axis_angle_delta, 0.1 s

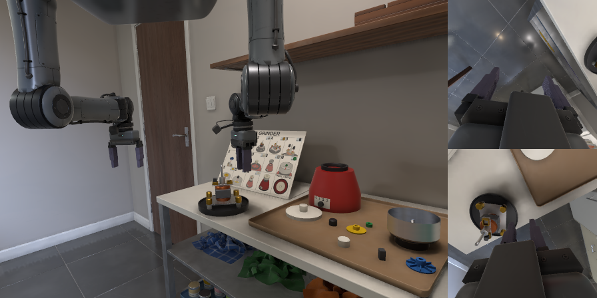R 304 -197 178, 0 0 -100, -91 -41 0, 30. L 381 234 189, 0 0 -100, -15 -99 0, 94. Base. Camera -559 -178 365, 99 5 -14, 5 -100 -5

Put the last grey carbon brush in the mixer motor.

right position: -3.4 -3.9 -1.3; rotation: 0.00 0.00 1.00 6.5
left position: 0.0 0.0 0.0
